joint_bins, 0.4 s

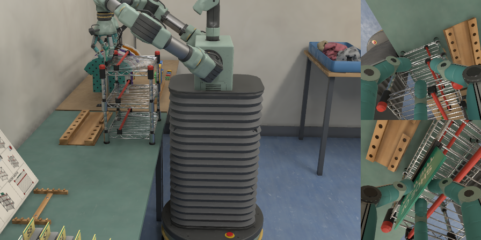R joints 125 12 -101 68 -100 123 14, 519 -49 431, 0 0 -100, -100 1 0, 23, tips 0 -20 147, 17 10 147, -17 10 146. L joints 131 37 -102 85 -109 134 6, 475 232 453, 0 0 -100, 99 12 0, 30, tips 0 23 147, 20 -11 147, -20 -12 147. Torso joints 278. Base. Camera 79 2044 850, 4 -94 -35, -100 -5 0

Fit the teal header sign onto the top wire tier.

144 129 120 117 131 145 106 42 128 128 128 128 128 128 128 128 128 128 128 128 128 128 128 128 54 128 128 128 128 128 128 128 128 128 128 128 128 128
